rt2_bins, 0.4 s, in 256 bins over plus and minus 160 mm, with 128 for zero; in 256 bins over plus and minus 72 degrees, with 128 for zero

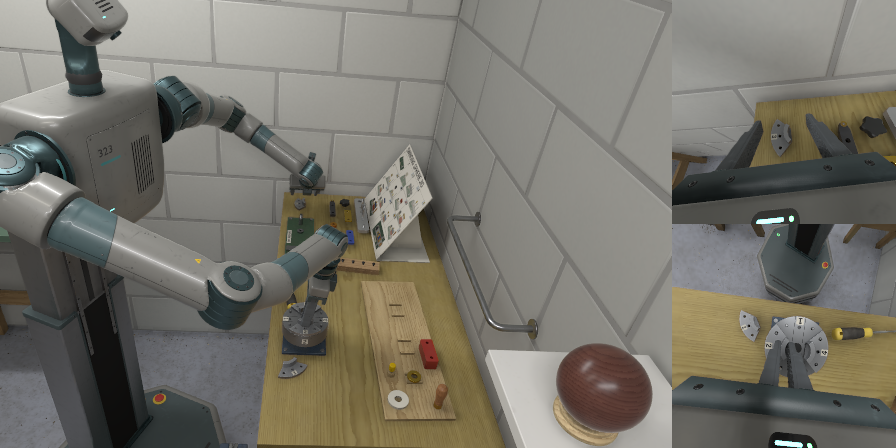R 497 162 100, -16 -6 -99, -37 93 0, 12. L 191 847 61, -34 63 -70, 89 46 -1, 80. Camera 843 -751 1043, -25 80 -54, 93 35 8

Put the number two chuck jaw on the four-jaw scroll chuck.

0 128 128 128 128 128 128 255 128 128 125 129 128 128 175
